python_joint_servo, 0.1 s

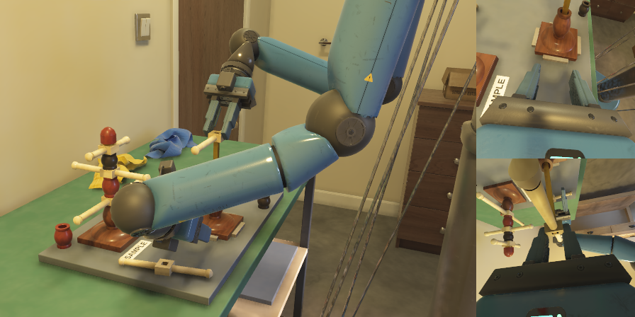R joints -21 -1 111 41 -90 -61, 399 63 234, 0 71 -71, -100 0 0, 27. L joints 26 4 68 49 -100 60, 399 184 65, 0 -83 -56, -100 0 0, 52. Torso joints 818. Base. Camera 66 898 480, 31 -90 -32, -94 -34 4
right.servo_j([-0.363, -0.022, 1.941, 0.721, -1.573, -1.073])
right.gripper.move(0.027)
left.servo_j([0.447, 0.074, 1.181, 0.861, -1.740, 1.055])
left.gripper.move(0.052)
torso.move(0.818)
base.move(0.000, 0.000, 0.000)

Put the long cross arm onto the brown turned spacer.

right.servo_j([-0.363, -0.033, 1.888, 0.720, -1.524, -1.115])
right.gripper.move(0.001)
